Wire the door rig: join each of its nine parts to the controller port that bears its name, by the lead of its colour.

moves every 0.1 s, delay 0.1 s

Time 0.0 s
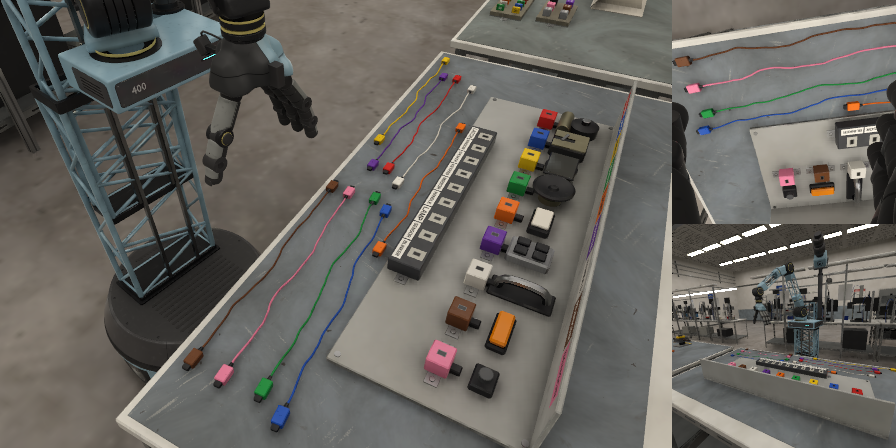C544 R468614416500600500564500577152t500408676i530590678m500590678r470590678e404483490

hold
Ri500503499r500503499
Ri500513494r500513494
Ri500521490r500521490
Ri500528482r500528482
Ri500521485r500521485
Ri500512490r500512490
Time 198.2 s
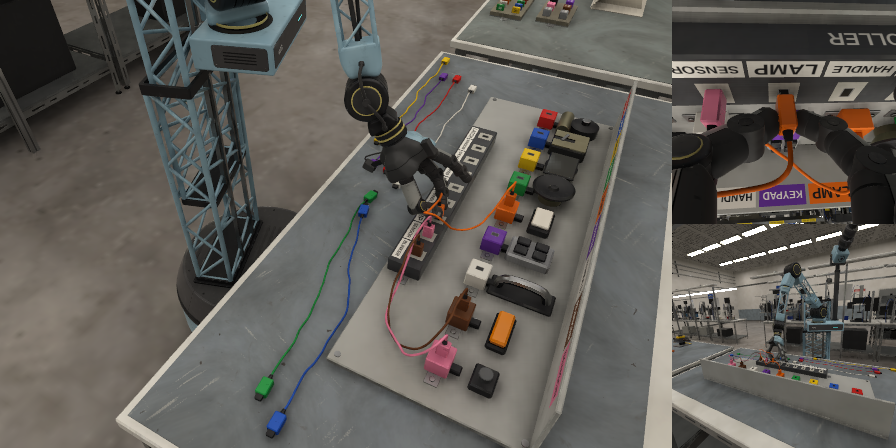C544 R551673444555581480546491589006t500486673i530595677m500515677r470594676e486510493

R501497498503496503500t500532481m500447462
R501496498502497502500
R501497499t500530483i500499500m500449465r500499500
Rt500526487i500497501m500455472r500496502
Rt500521490i500494502m500461478r500492503
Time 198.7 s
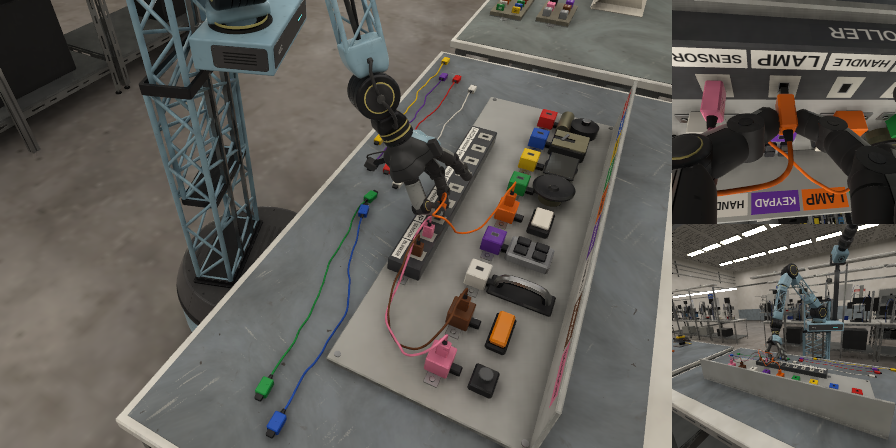C544 R552672444553584486541490591006t500486673i530594677m500515677r470594677e477509488

Rt500516493i500494502m500468484
Rt500514494i500497501m500473487r500498501
Ri500501499r500503499
Ri500504499r500505498
hold
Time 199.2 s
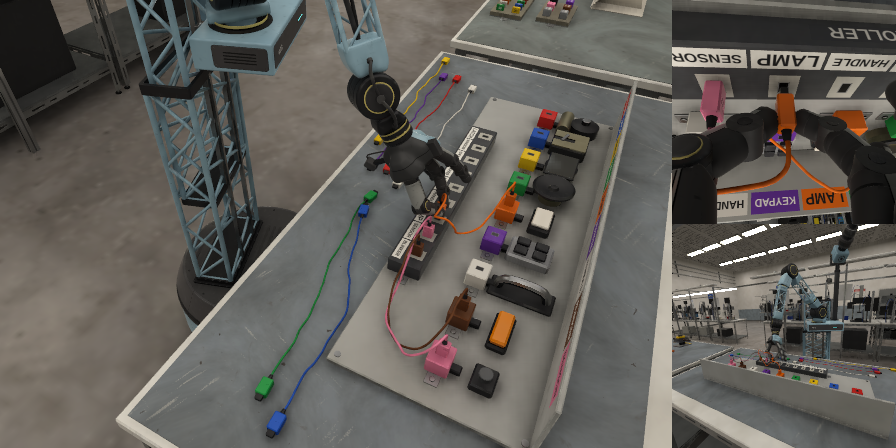C544 R552671444553584486541489591007t500485674i530590678m500515678r470589679e477509488

R500501501499499499500i500503499r500504498
R499501501498499497500
R499503501498499497500
R499503500
R500504500
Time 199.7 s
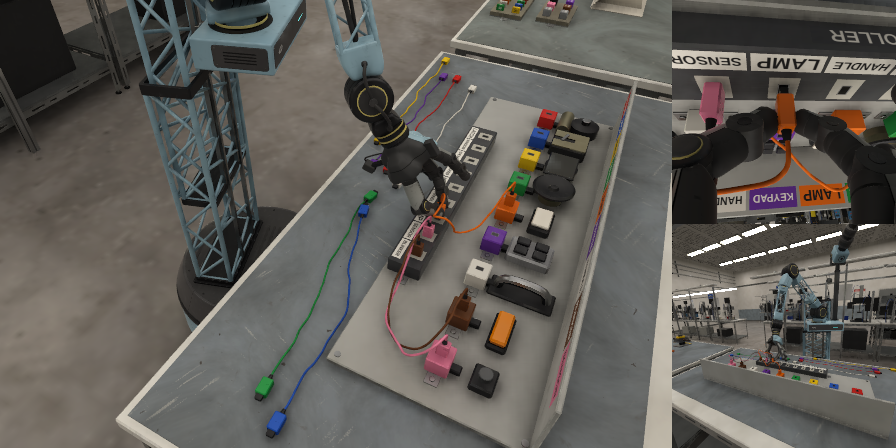C544 R552672444556582485540490591007t500485674i530593677m500515678r470594676e479510489

R500505500t500517492i500501499m500470485
Rt500521490m500465481
Rt500524488m500460477
Rt500528485i500501500m500455472
Rt500531483m500451467
Rt500534480m500447462
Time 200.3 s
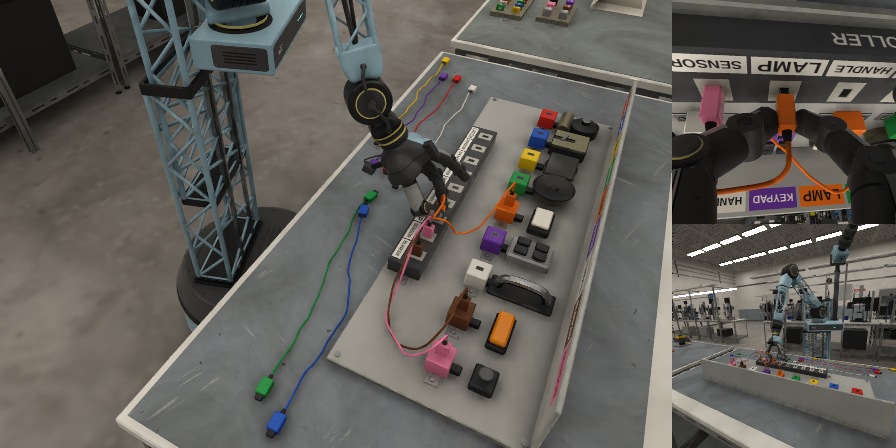C544 R552673444556582485540490591007t500485674i530594676m500515677r470594676e480510488

hold
R500505500t500533480
R500507500
R501509500
R501511500
R500511500
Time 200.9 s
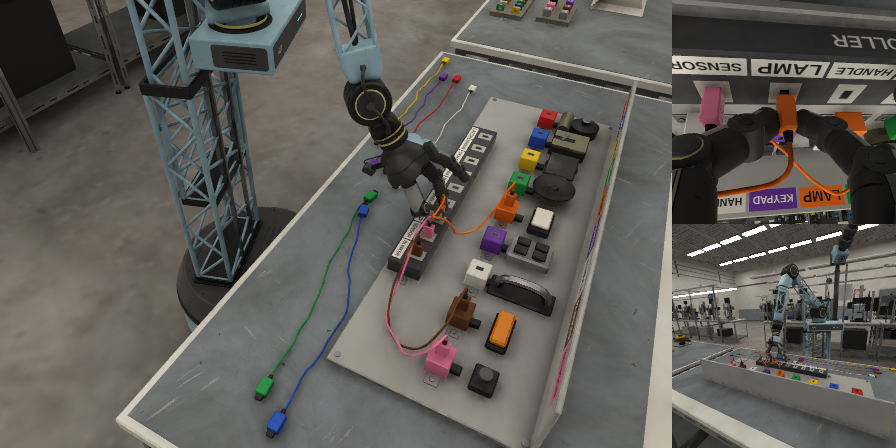C544 R552673444556582485540490591006t500486673i530595676m500516677r470594676e481511488

R500512500
hold
hold
R501506500
R501503501
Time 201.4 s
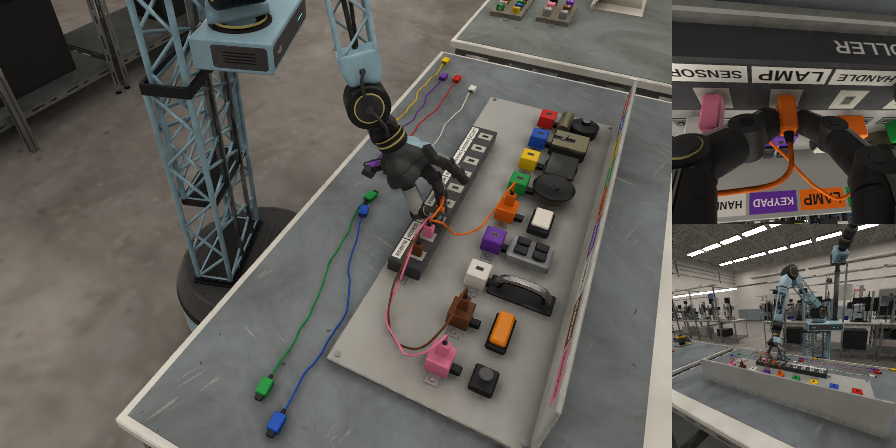C544 R551675444556581485539490591006t500487673i530595676m500516677r470594676e482512487

hold
R501503500
hold
hold
Rt500503497m500477488
Rt500486500m500511499
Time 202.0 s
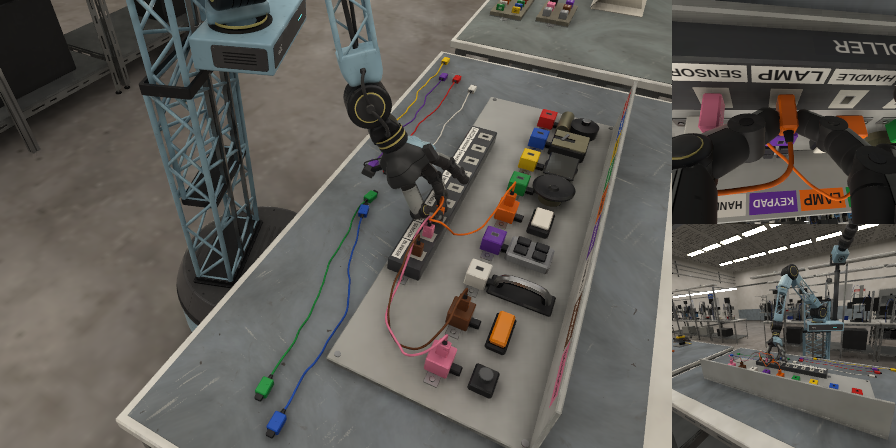C544 R551675444556582485540490591006t500487673i530595676m500516677r470594676e481512488

Rt500482499m500510498
Rt500482499m500511499
R499501499m500510501
Rt500494502m500502502
Rt500502503m500498502
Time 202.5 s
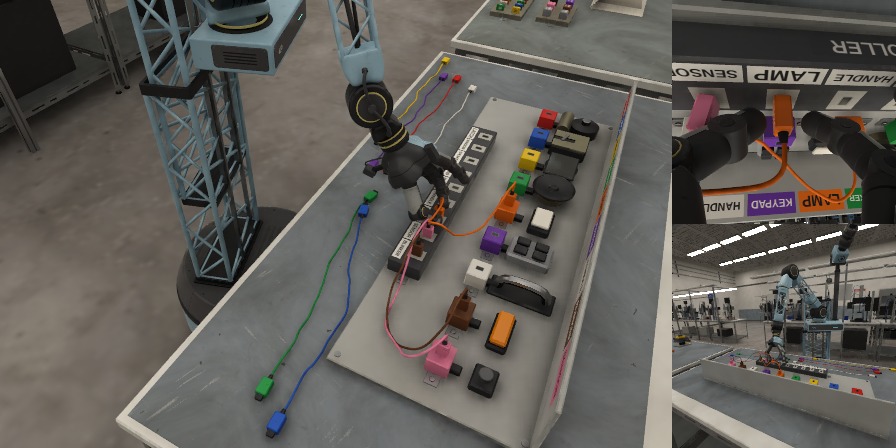C544 R552675444555582485540491591030t500472671i530595676m500526676r470594676e482512488

hold
hold
R500502500m500498500
Rt500500501
hold
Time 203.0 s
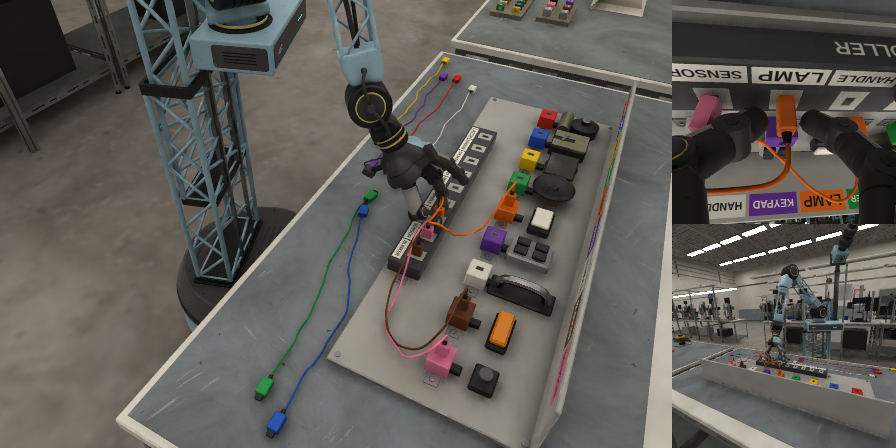C544 R552675444555582484540491591026t500475674i530595676m500524678r470594676e482512488

Rt500500501
R499499501t500500501
R497495504t500500501
R492487507t500500501e486489506
R486477511t500500501e479481512
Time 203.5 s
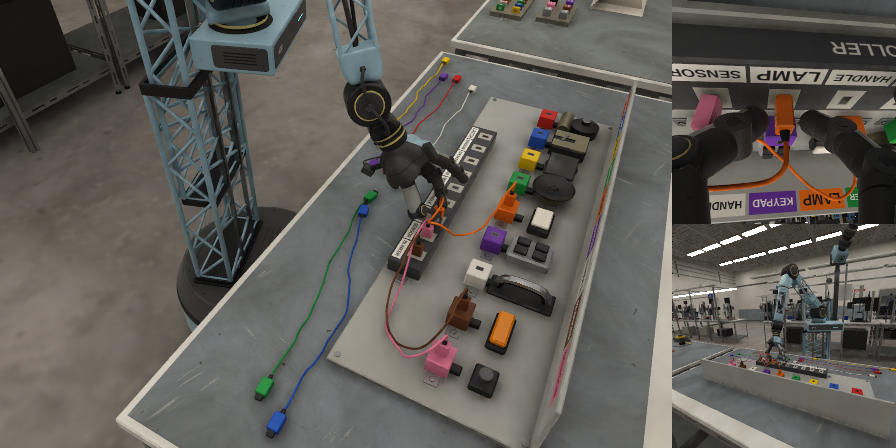C544 R551674445555582485540490591025t500475675i530595676m500523677r470594676e482511488

R483471511m500501500e475476517
R483472511
R487478508m500501501
R490485505
R494492503
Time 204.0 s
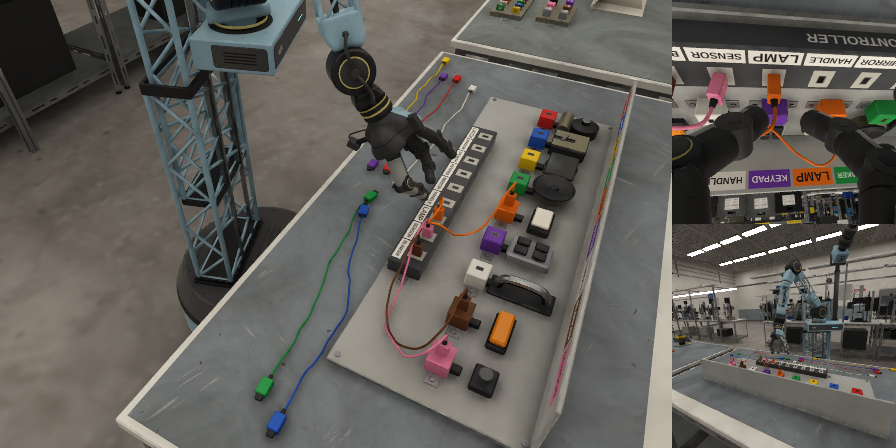C544 R543661450556582484540490591026t500475676i530595676m500524678r470594676e471501496

hold
hold
hold
R500500500
Rt500489501i500496500r500495501
Rt500491500i500486505r500484505
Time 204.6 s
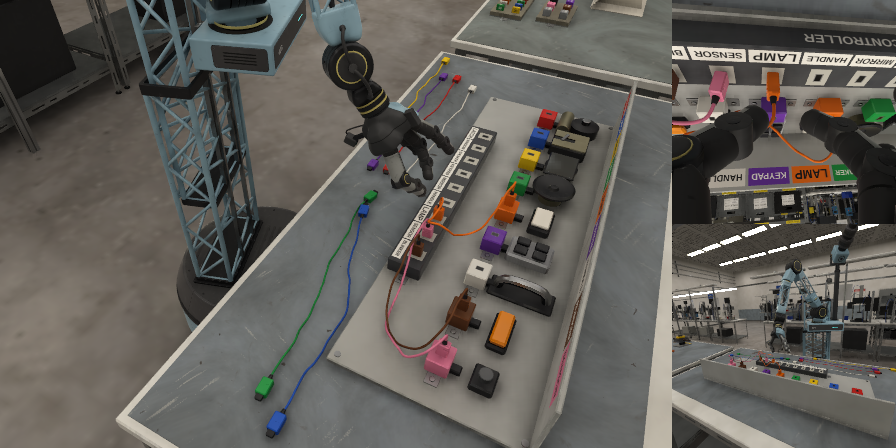C544 R542660450556582485540490591026t500475676i530595676m500524678r470594676e469499498

Rt500493500i500476508r500476507
Ri500476507r500476506
Ri500479504r500478504
Ri500486502r500484502
Ri500489500r500487500
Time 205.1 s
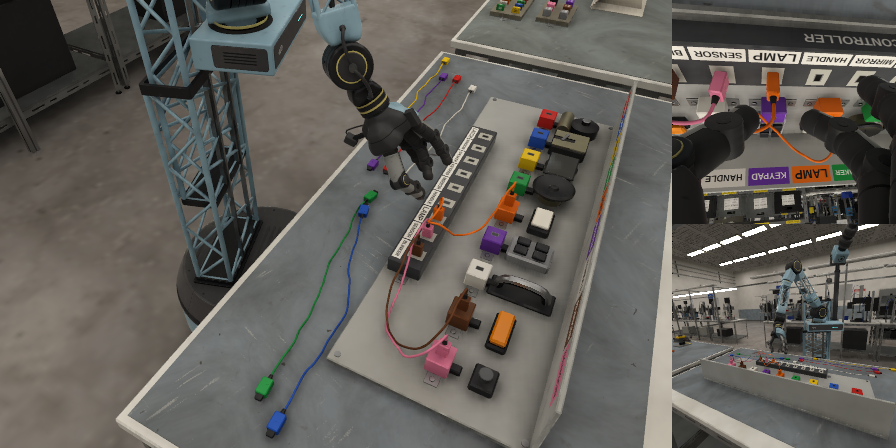C544 R542660450556582485540490591034t500467676i530568684m500524678r470567683e469499498

Ri500491499r500490499
Ri500492499r500492499
Ri500492498r500492498
Ri500492498r500493498
Ri500492498r500493498
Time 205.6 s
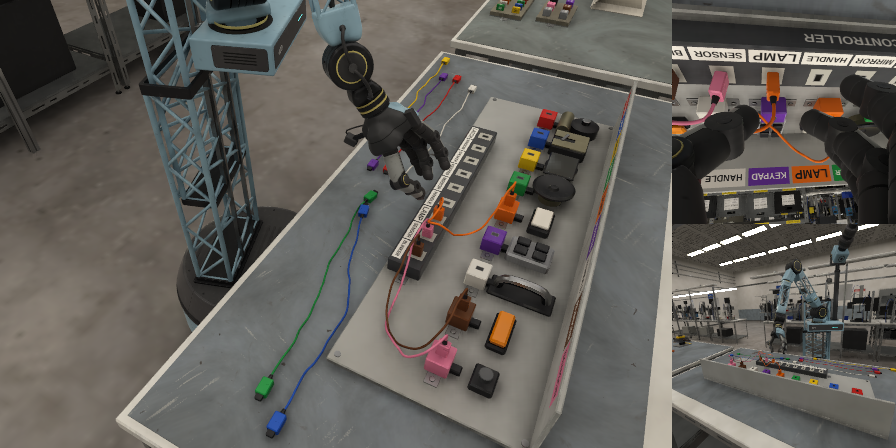C544 R542660450556582485540490591034t500467676i530554683m500524678r470551683e469499498

Ri500492498r500493497
R500495500i500492497r500493497
R500487499498500499500i500493497
R501479496498505500500i500495498
R503477492500515503500
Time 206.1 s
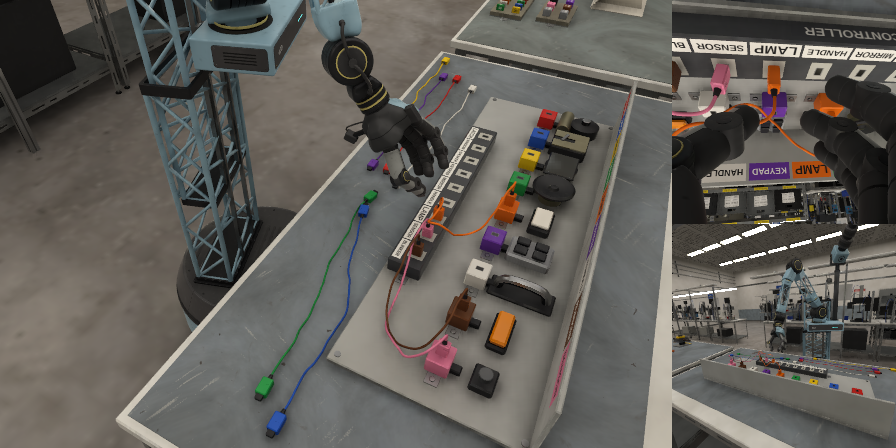C544 R542657450556581483540491591034t500467676i530540679m500524678r470539679e468498499

R506479489503524506500
R507486489504528507500
R506491490504528506500
R505496492504525504500
R504498492503523503500
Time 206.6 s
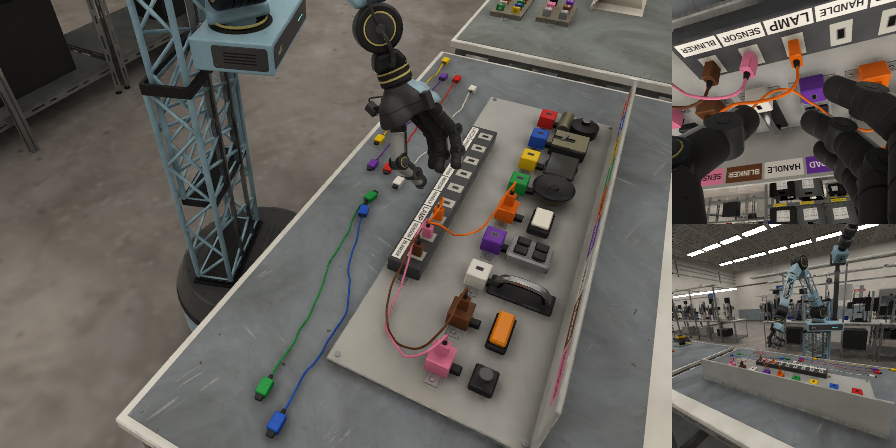C544 R544649444538587468575492566034t500467676i530539679m500524678r470539678e471492510

R503500492502522503500
R505502492502522503500e530504514
R505505493502523503500e528507509
R503507491501526503500e531510509
R504509493500528503500e535512510
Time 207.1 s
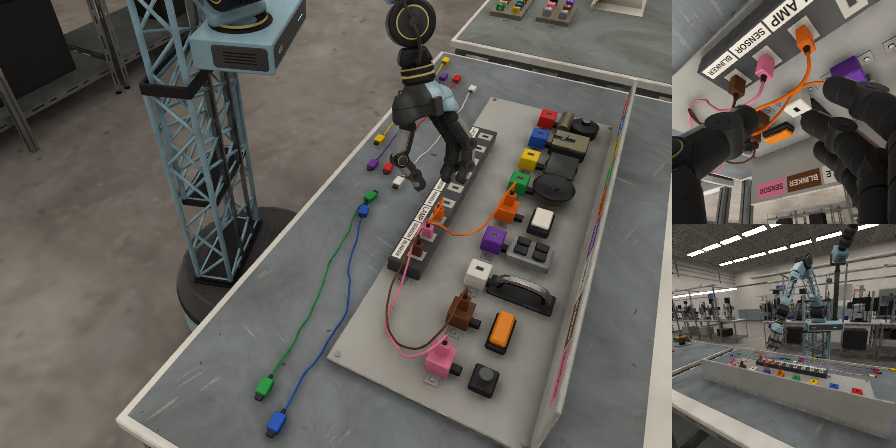C544 R546650440519590461595493531034t500467676i530539679m500524678r470539678e484494517

R505510496499530503500e538515511
R505511495498531503500
R504513496497531502500
R504514496495530502500
R504518496495527503500
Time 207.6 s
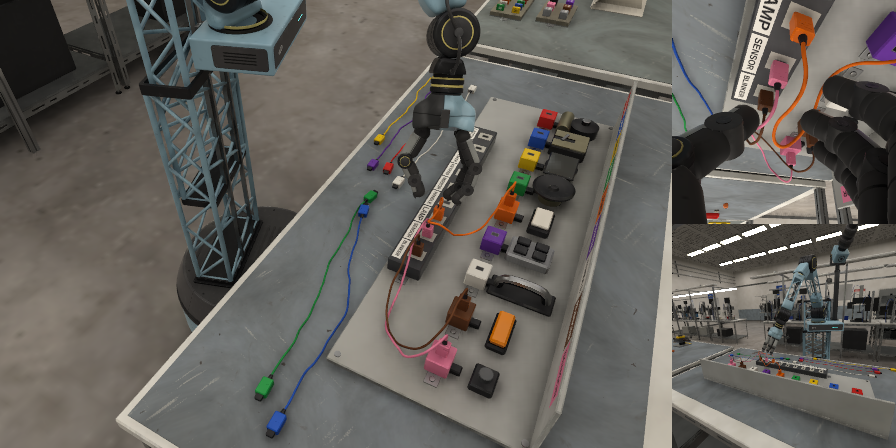C544 R547656437493589456597497478034t500467676i530539679m500524678r470539678e502502521

R504522496496523504500
R502524496498515503500
R501520497499506502500
R499512498500501501500
R500505499
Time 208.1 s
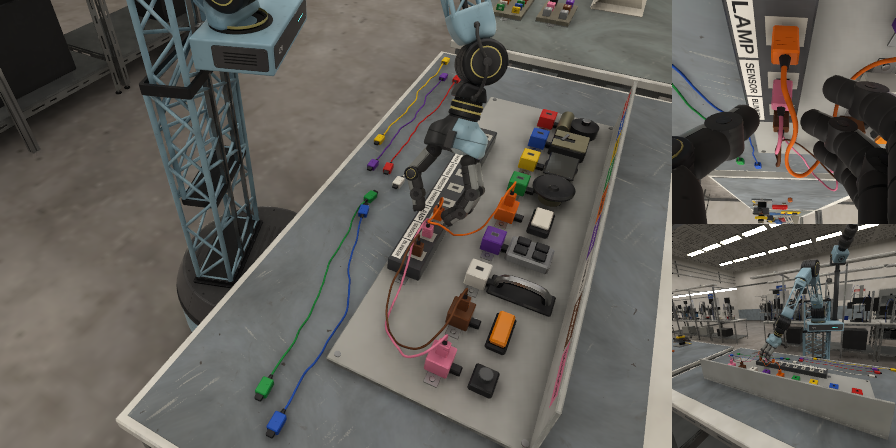C544 R548666435476587456588500452034t500467676i530539679m500524678r470539678e519514521

hold
hold
R497502497
R494504493
R493506492
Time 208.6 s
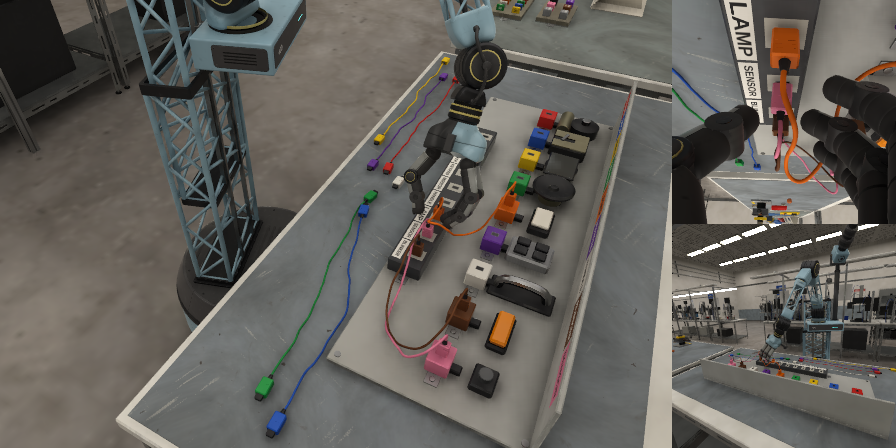C544 R548667435476587456588500452034t500467676i530539679m500524678r470539678e520515521

R494505493
hold
hold
hold
Rt500511500m500489500
Rt500520500m500484498
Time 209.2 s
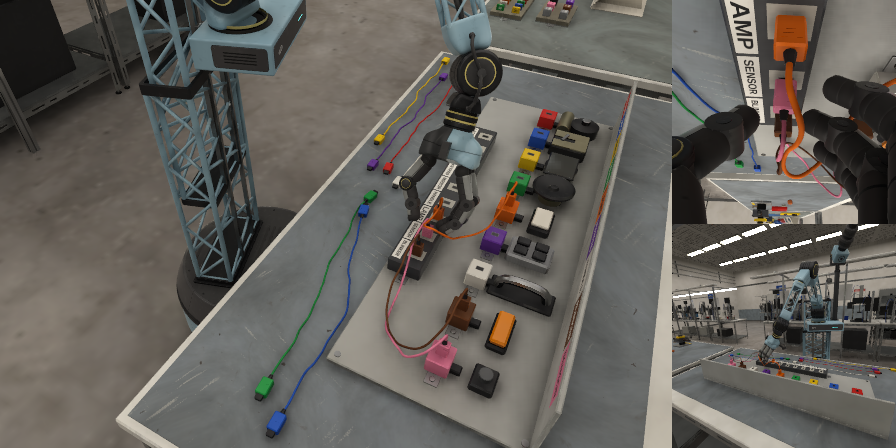C544 R545669432476587456588500452034t500467676i530539679m500524678r470539678e520517519

Rm500484497
Rm500489497
Rm500493497
Rt500506499m500490496
Rt500508498m500486493
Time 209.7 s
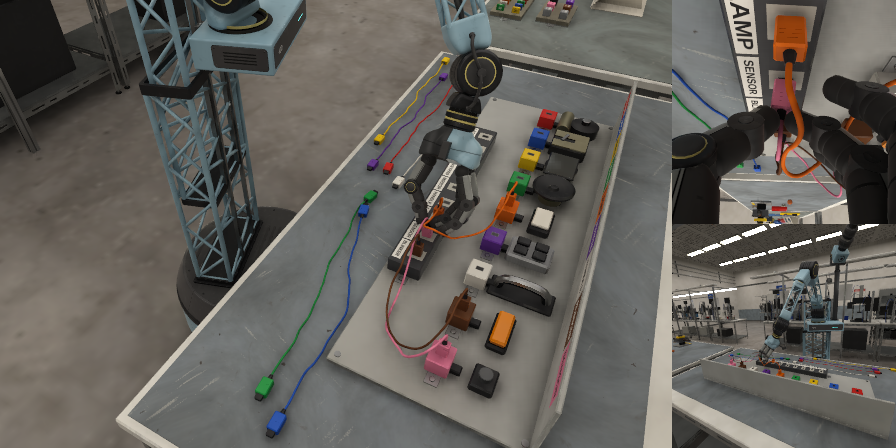C544 R546669432476587456588500452003t500484677i530539679m500511677r470539678e520517519

Rt500510497m500482491
Rt500512496m500479489
Rt500513495
Rt500514494
hold
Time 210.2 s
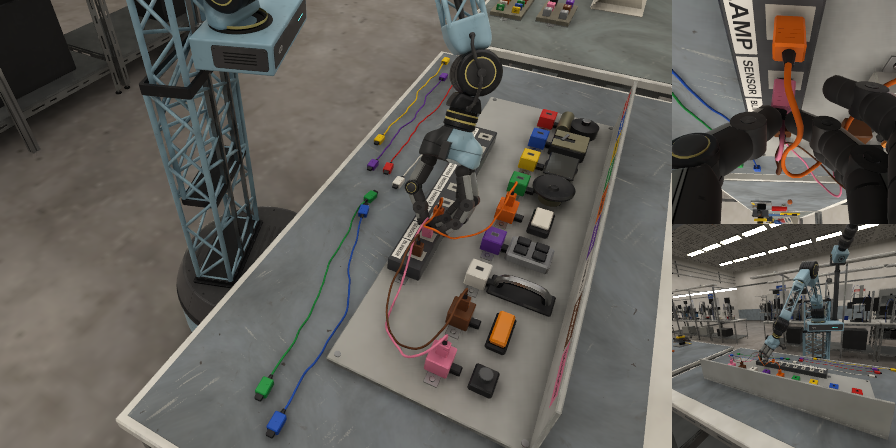C544 R546669432476587456588499452001t500486677i530539679m500511677r470539678e520517519

hold
R499503500
R499505500
R499507501
R500509501
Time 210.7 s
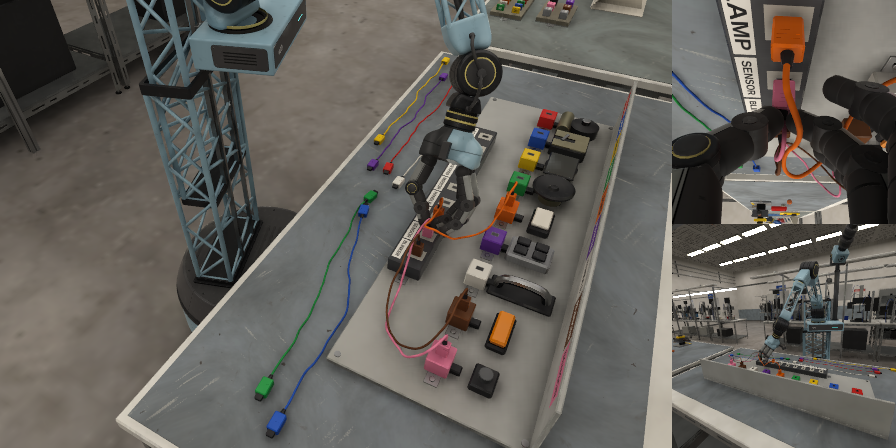C544 R546669432477587456588499452001t500488676i530539679m500512678r470539678e520517519

R500510502t500499501m500492497
R500512501t500497501m500486494
R500513501t500496502m500481492
Rt500496502m500480490
Rt500498503m500480490
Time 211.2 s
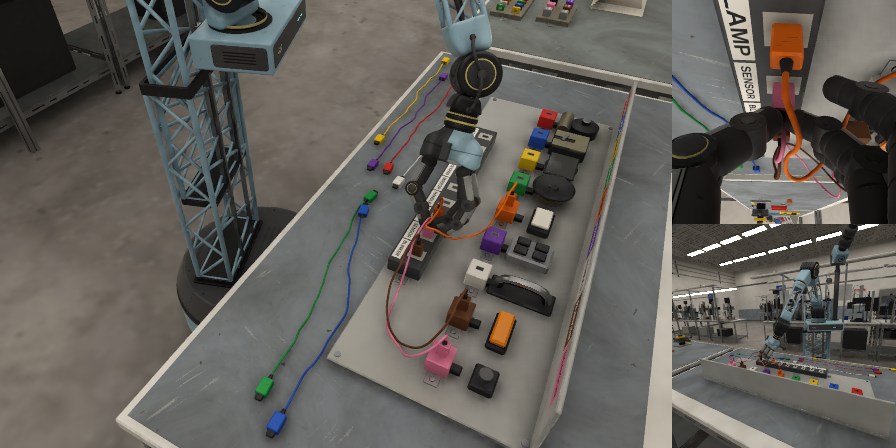C544 R546670433477586455588499452002t500486675i530539679m500511677r470539678e521518519

Rt500499503m500480490
R497507499
R497503499
R497502499
Rt500504498m500492497
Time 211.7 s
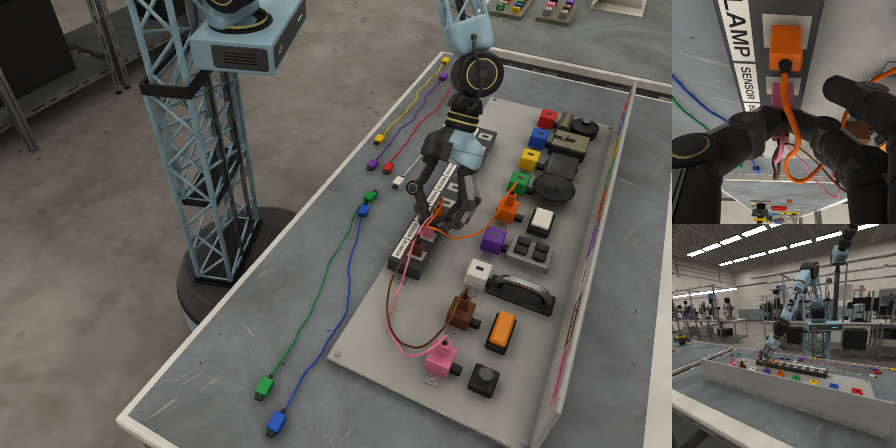C544 R547670433476586456588499452002t500486677i530539679m500511677r470539678e521517519

Rt500507496m500488496
Rt500510493m500485494
R498503499t500511493m500481492
Rt500505495m500489495
R498503499500500501500t500483497m500510498
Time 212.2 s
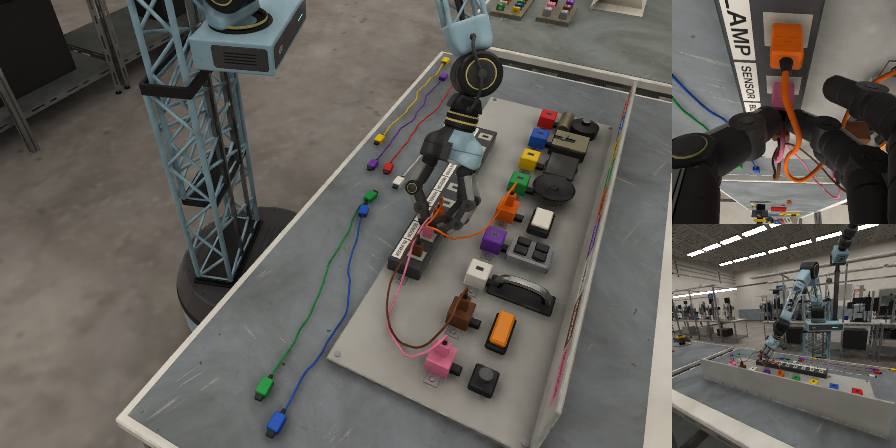C544 R546670433477587456588499452002t500486676i530539679m500511677r470539678e521517519

Rt500483497
Rt500481498m500510498
R500500500t500488502m500514501
Rt500498503m500507502
Rt500503504m500503503
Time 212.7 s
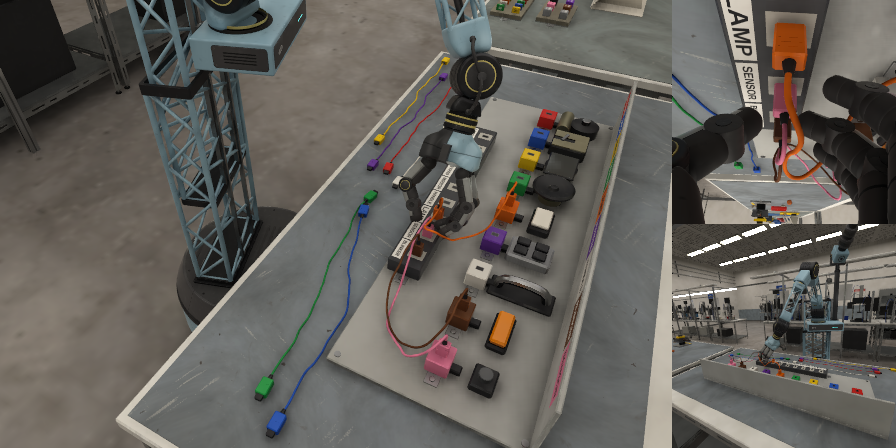C544 R546670433476586456588500452029t500469672i530539679m500522675r470539678e521518519

Rt500506502
hold
hold
hold
hold
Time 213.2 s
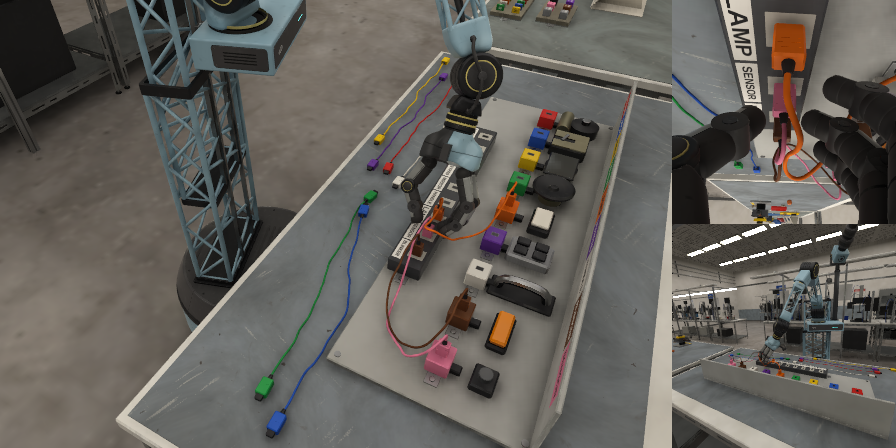C544 R546670433476586456588500452029t500473676i530539679m500525678r470539678e521518519

R502491504
R505480509e488485506
R509464516
R510453521
R511447526501500499500
R511448531502500499500
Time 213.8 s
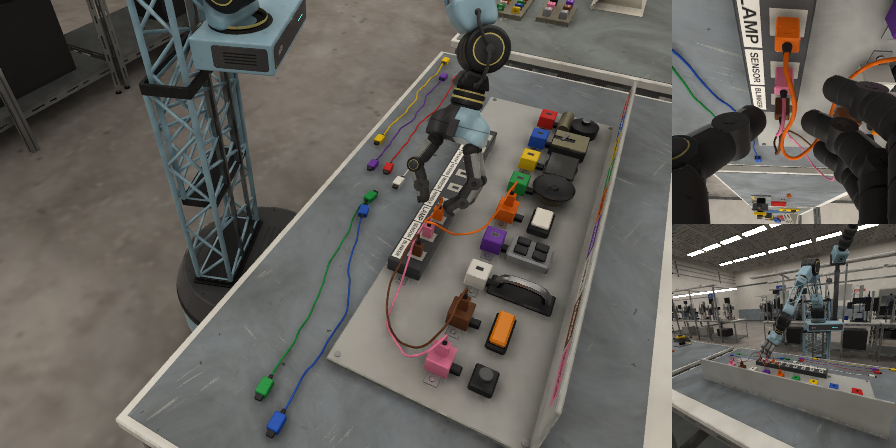C544 R549657438476586456588500452028t500473676i530539679m500525678r470539678e515509524

R513461541503500499500
R516477551504500499500
R520492559505501499500
R520499559505501498500
R520504559505500497500
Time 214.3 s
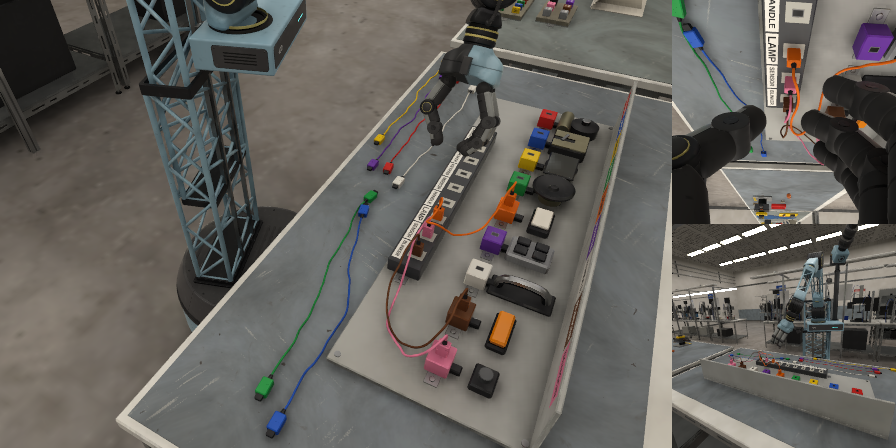C544 R556640461479589460588500453028t500473676i530539679m500525678r470539678e504497536

R520506559506500497500e499496512
R520507560506500497500e500497510
R520507558506500497500
R520507559506501497500
R521507560507501497500
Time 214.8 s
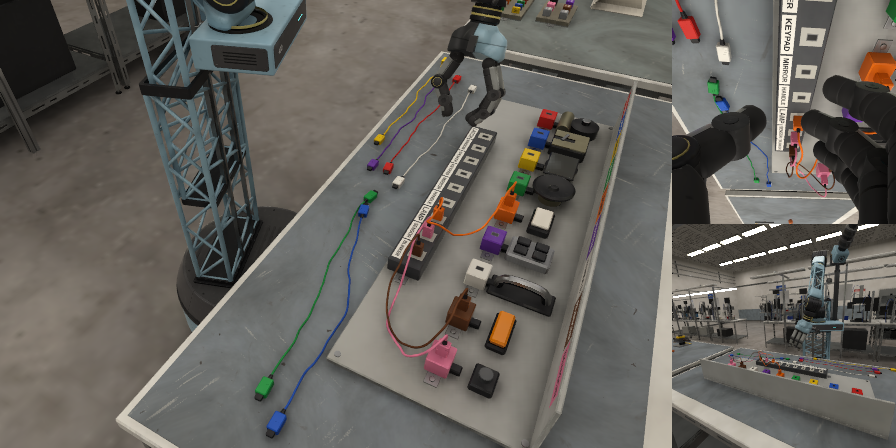C544 R566643491484593468588499453028t500473676i530539679m500525678r470539678e504495544

R520507559507500497500
R520507558506500497500
R520507559506500497500
R520507558506500497500
R520507558506500497500
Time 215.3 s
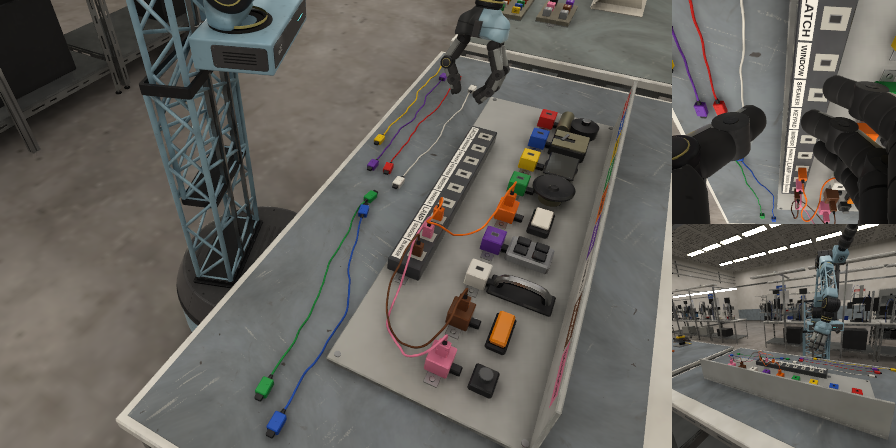C544 R576646519488596476588499452028t500473676i530539679m500525678r470539678e507495552

R520506558506500497500
R520507559506500497500
R520508558506500497500
R520511557506500496500e513509509
R520515556506500496500
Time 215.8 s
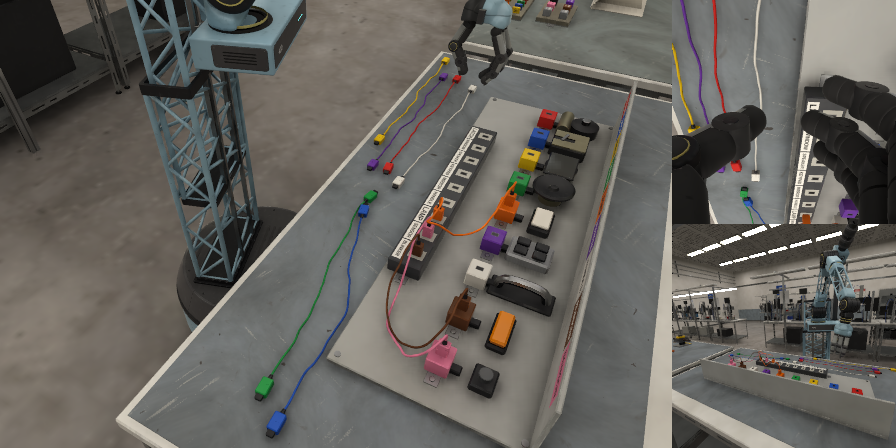C544 R587650552493599487588500452028t500473676i530539679m500525678r470539678e512498559

R518521555506500497500
R519525554505500498500
R518530552504500498500
R517534549503500498500
R514535542
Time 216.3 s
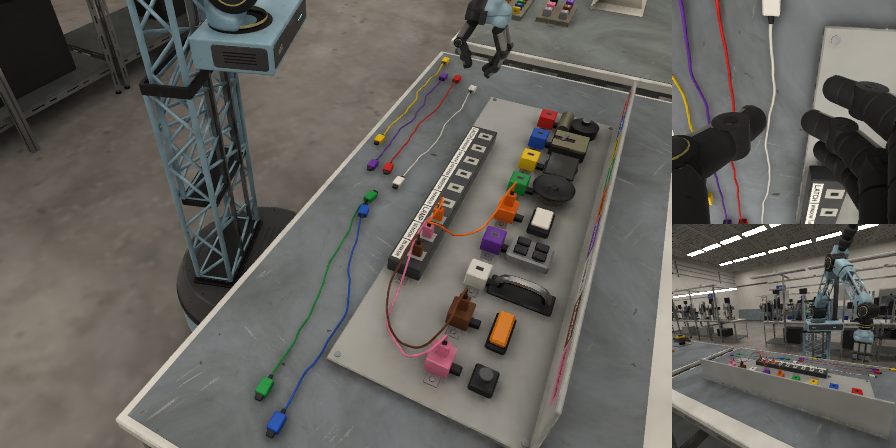C544 R597661581497600495588500452028t500473676i530539679m500525678r470539678e523507567

R512532535
R509525525501500499500
R505516516
R502507507
hold
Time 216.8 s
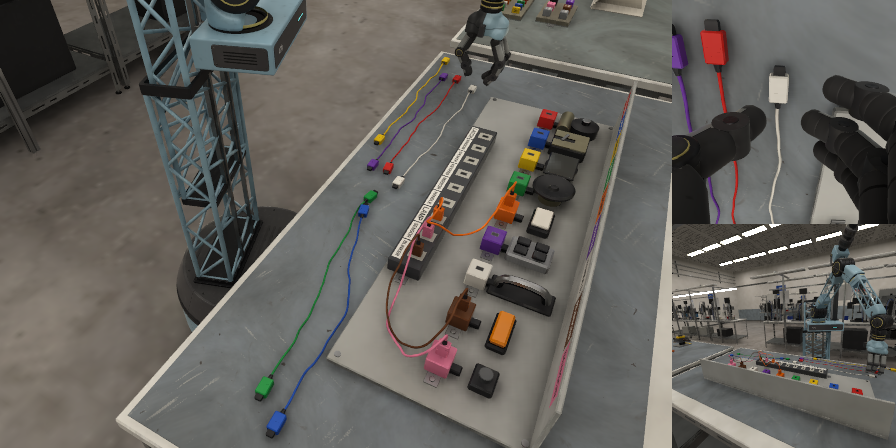C544 R602675597498600496588500452028t500473676i530539679m500525678r470539678e533518576

R500500500
hold
R500501500t500499500i500534502m500501500r500534502
R498506499i500578485r500578485
R496512498501500501500i500579479r500579479
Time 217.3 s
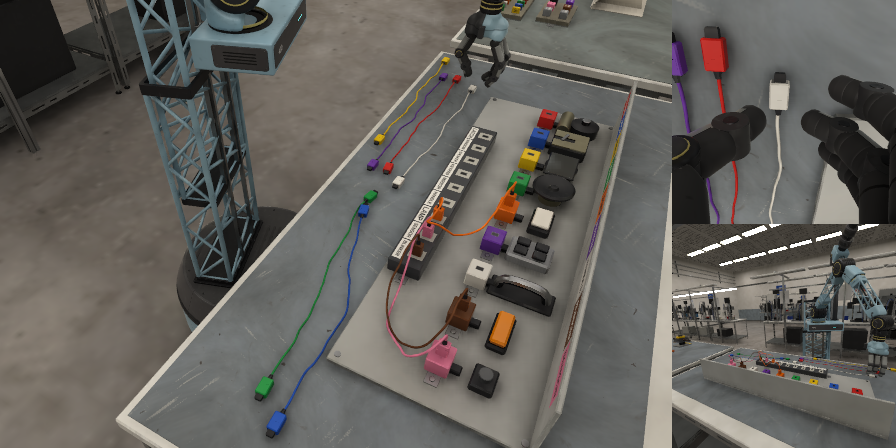C544 R603677598498600497588500452029t500473676i530554681m500525678r470554681e533518577

R496517498i500547481m500501500r500547481
R498519498i500516489r500516489
R499517499500501500500i500509493r500508493
R500513500
R500509500
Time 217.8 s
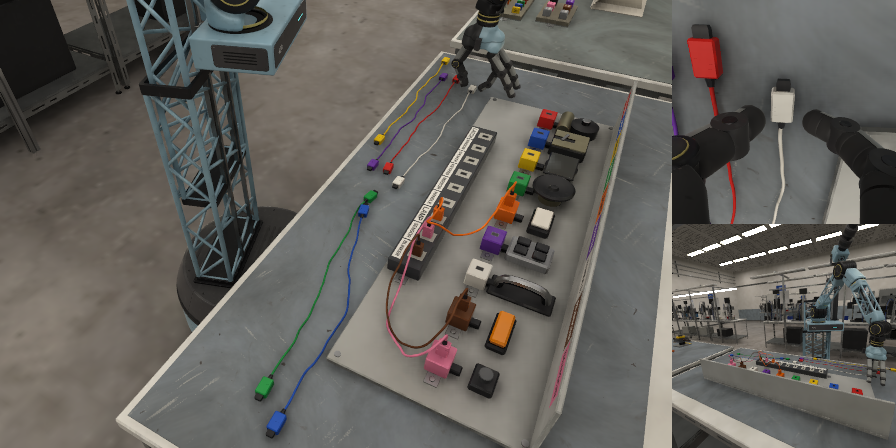C544 R602685597497600498587501451030t500472676i530621660m500526678r470621660e537523576

R499506500
Rr500501499
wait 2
R500501499
hold
R500501500
